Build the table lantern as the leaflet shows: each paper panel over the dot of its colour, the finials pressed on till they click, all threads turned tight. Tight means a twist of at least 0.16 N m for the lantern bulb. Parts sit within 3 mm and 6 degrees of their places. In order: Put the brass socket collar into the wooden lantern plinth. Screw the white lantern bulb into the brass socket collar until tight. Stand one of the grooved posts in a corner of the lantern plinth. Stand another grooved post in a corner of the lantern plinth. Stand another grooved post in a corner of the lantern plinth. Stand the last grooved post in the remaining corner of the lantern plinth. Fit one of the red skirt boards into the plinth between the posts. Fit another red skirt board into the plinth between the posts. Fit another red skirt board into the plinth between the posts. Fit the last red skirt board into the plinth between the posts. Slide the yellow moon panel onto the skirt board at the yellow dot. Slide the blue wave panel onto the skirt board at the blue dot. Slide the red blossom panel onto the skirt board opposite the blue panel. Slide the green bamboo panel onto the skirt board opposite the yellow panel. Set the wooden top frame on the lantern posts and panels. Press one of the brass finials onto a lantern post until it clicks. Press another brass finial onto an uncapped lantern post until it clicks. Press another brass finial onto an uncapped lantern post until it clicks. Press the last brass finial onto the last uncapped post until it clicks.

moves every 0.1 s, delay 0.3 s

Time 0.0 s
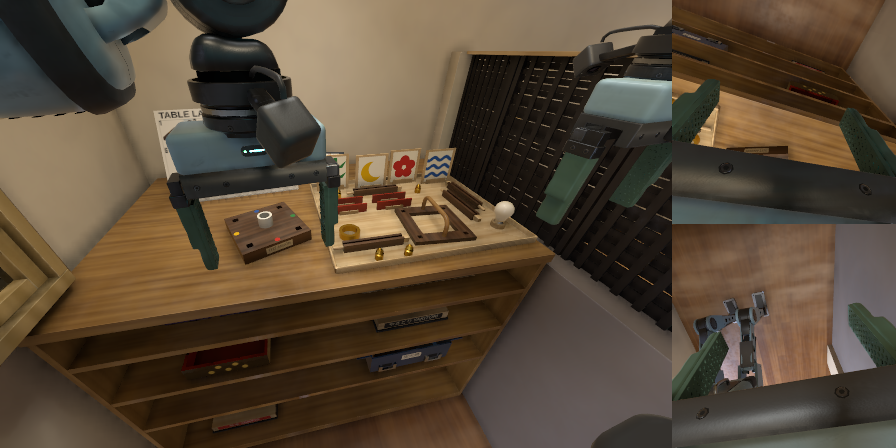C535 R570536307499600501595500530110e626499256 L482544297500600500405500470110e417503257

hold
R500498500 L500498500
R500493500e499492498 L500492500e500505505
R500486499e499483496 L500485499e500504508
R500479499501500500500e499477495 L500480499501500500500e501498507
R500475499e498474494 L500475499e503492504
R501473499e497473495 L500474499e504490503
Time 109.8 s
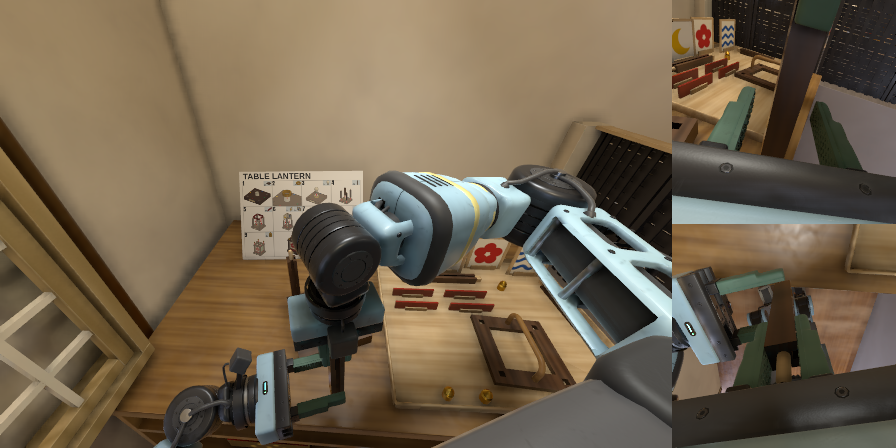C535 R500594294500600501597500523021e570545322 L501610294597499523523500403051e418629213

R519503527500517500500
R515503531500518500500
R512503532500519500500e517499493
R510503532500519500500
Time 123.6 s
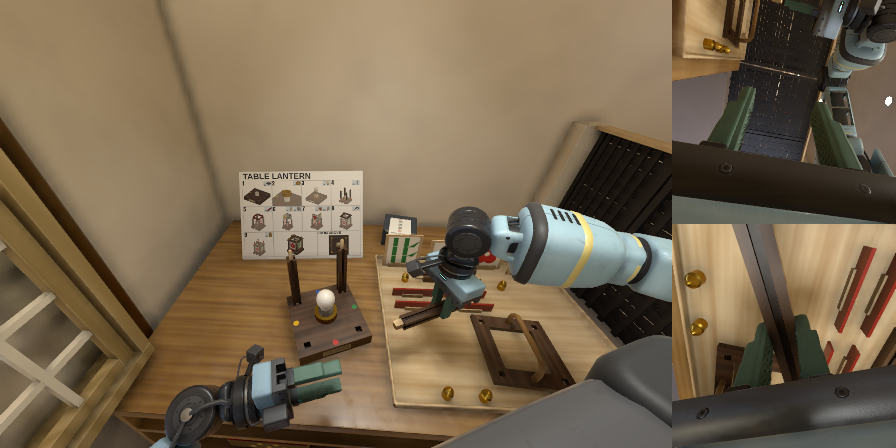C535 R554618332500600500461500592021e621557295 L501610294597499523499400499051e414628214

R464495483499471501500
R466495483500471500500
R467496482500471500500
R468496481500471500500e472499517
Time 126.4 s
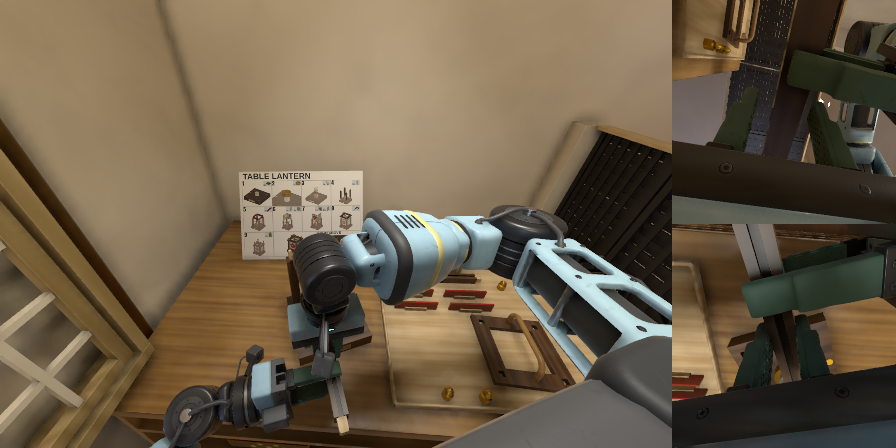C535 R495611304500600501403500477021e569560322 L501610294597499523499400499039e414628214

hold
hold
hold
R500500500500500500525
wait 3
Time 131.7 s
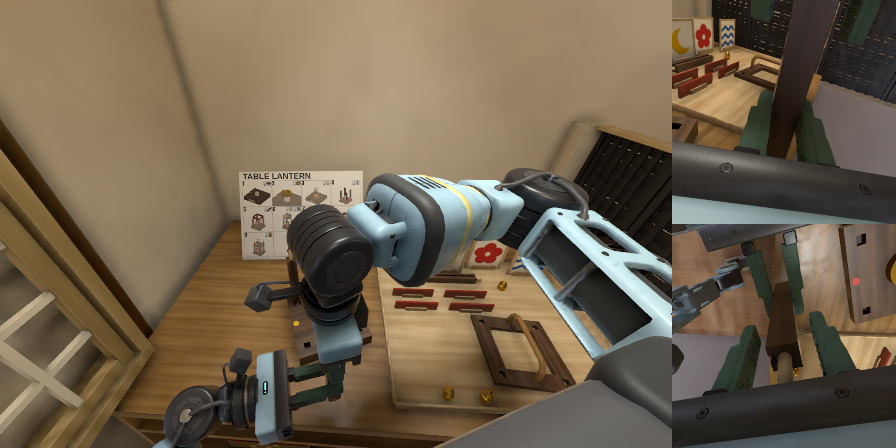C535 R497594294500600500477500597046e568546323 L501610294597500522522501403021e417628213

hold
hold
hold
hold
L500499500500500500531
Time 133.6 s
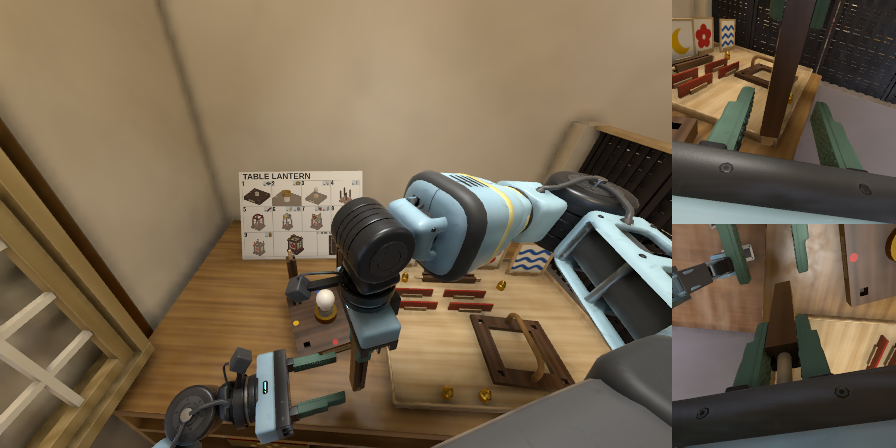C535 R509595299499600499472500596022e581546320 L501610294597500523523500403052e417628214

R495503526501474500500
R493504524501474500500
R491504522500474500500
R488503519500474500500
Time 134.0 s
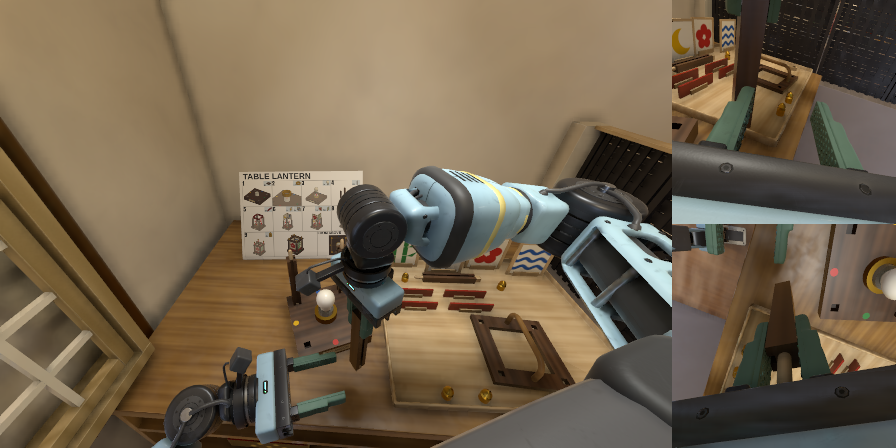C535 R508596309499600499441500581022e585548319 L501610294597500523523501403052e417628213

R485503517501474500500
R483504514501474500500e484499504
R481504511500474500500e482499504
R478503509500474501500e480500504
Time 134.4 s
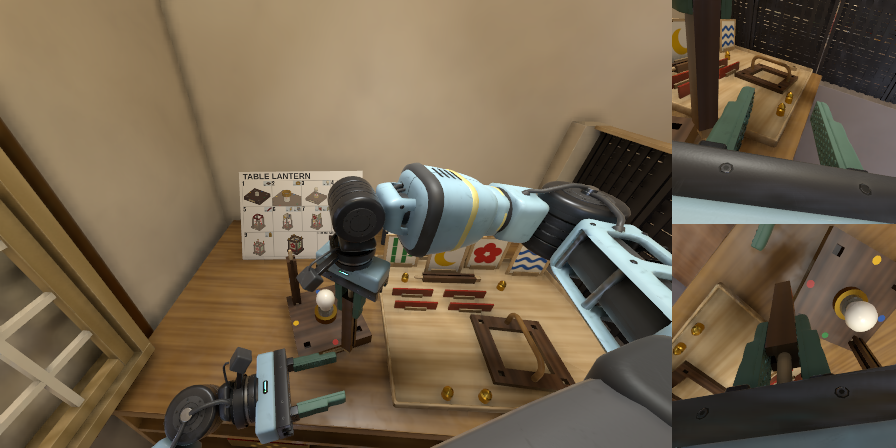C535 R504597319499600499415499552022e582550320 L501610294597500523523501403052e417628214

R476504507500474501500
R475504506501474500500
R474504505501474500500
R475504504501476500500
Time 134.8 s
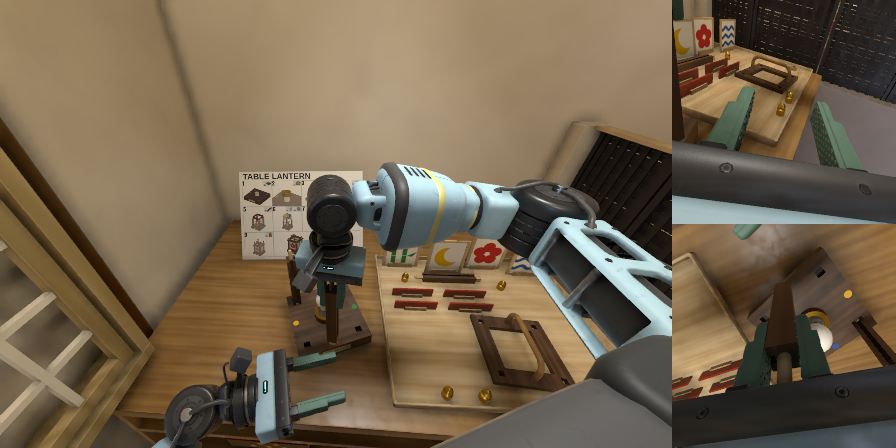C535 R495599323499600499401499515022e573550322 L501610294597500523523501403052e417628214

R478504503500479500500
R484502502500485501500
R492501501500493501500
hold
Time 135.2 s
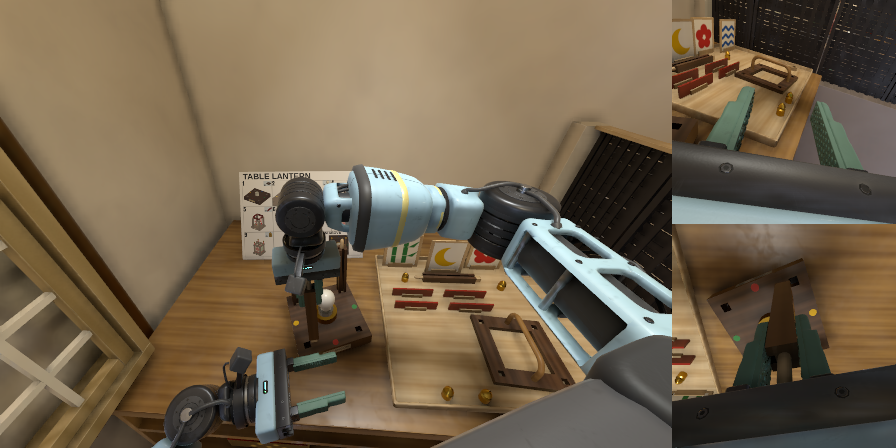C535 R484601326499600500402499479022e563551323 L501610294597500523523501403052e417628214

hold
hold
R501501499
R501503499
R501504499
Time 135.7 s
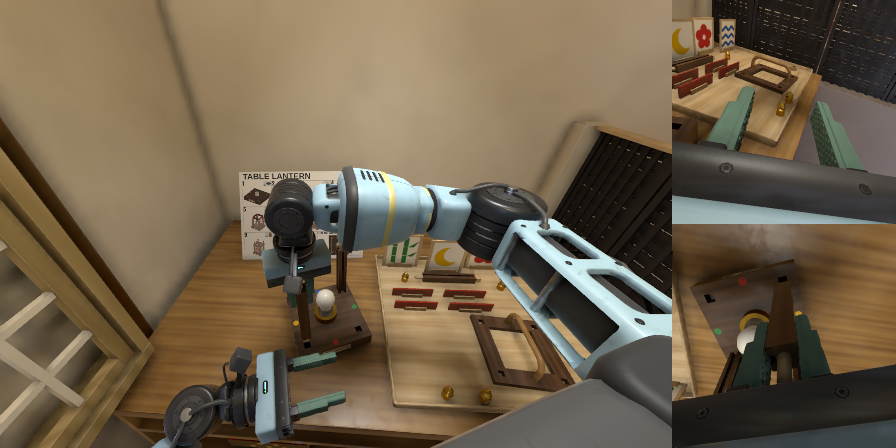C535 R481601326498600500405498469022e559551323 L501610294597500523523501403052e417628214

R501505499
R501505499
R501505499500501500500
R501505500
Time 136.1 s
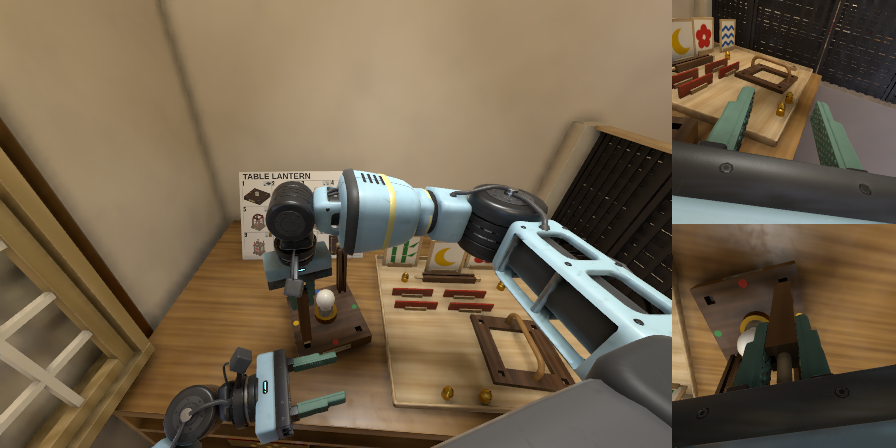C535 R482603326498600500405498469022e559552323 L501610294597500523523501403052e417628214

R500506500
R500505500
R500505500
R500505500
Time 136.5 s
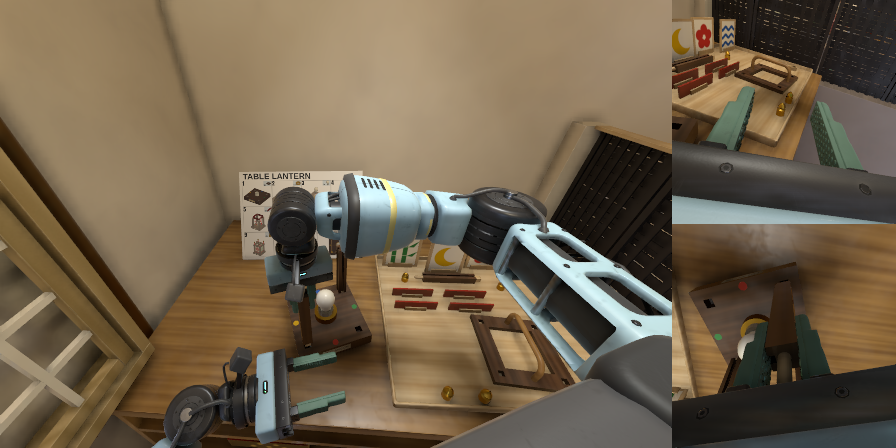C535 R482605325498600500405498470022e559553323 L501610294597500523523501403052e417628214

R500505500
R500505500
R500505500
R500505500
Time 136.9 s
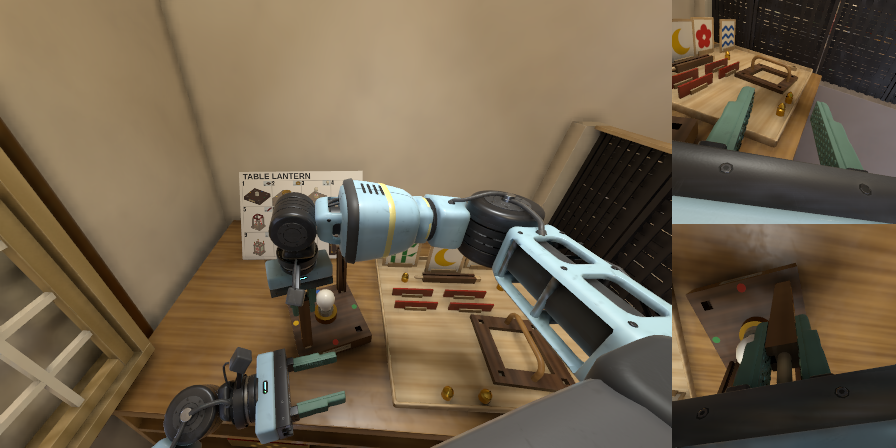C535 R482607325498600500405498470022e559555323 L501610294597500523523501403052e417628214

R500505500
R500505500
R500505500
R500506500
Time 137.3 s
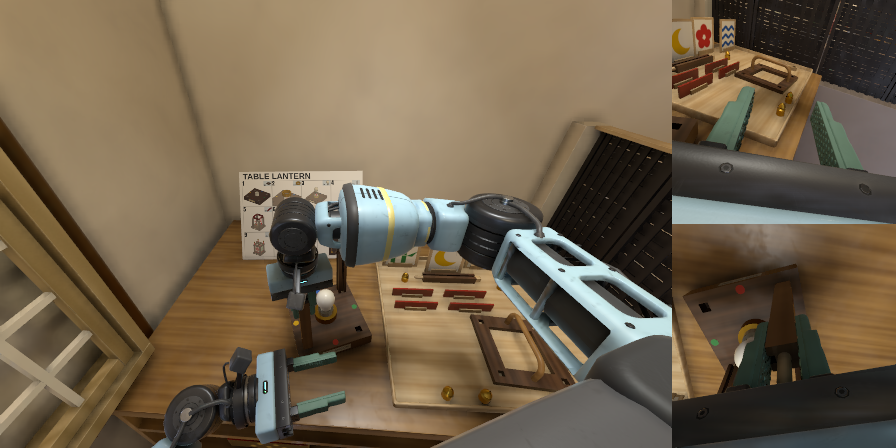C535 R482610325498600500405498470022e559556323 L501610294597500523523501403052e417628214

R500500500
hold
hold
hold
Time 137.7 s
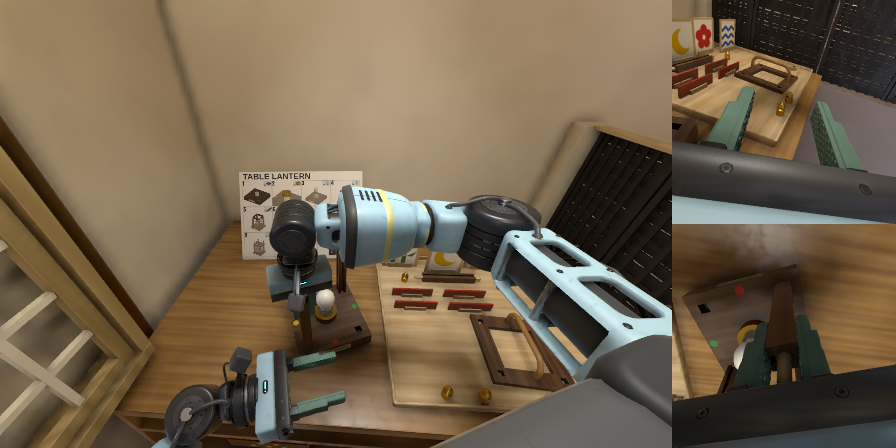C535 R482610326498600500405499470022e559556323 L501610295597500523523501403052e417628214

hold
hold
R500500500500500500522
hold
hold
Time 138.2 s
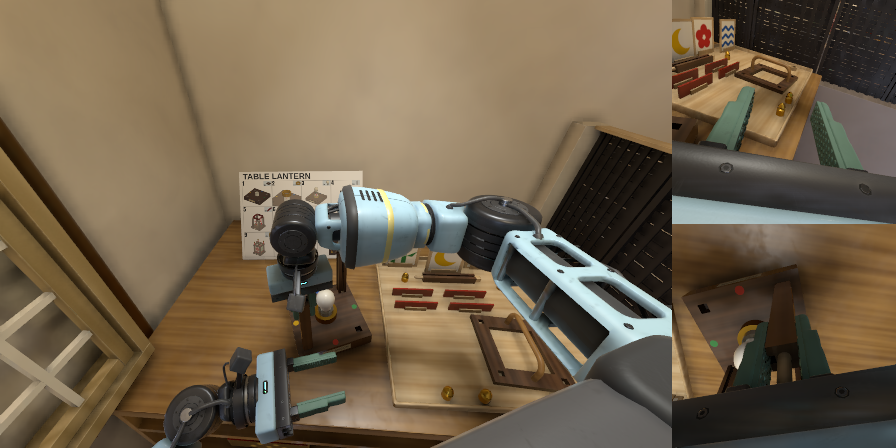C535 R482610325498600500405498470022e559556323 L501610294597500523523501403052e417628214

hold
hold
hold
R500491500 L500500500486500497500
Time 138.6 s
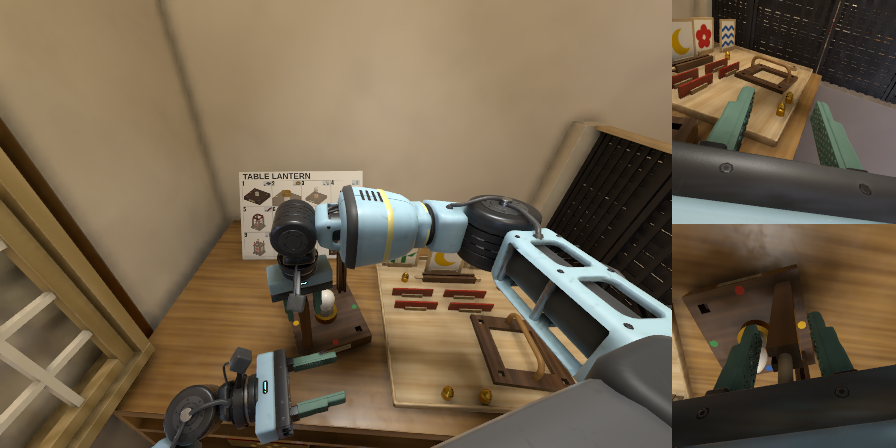C535 R482610325498600500405498470044e559556323 L501610294597500523523501403052e417628214

R500481500 L500500500472500493500
R501470500 L500500500466500492500
R502466501 L500500500466500492500
R504465503500503500500 L500499500466500492500
R509470504500507500503 L500500500466500492500
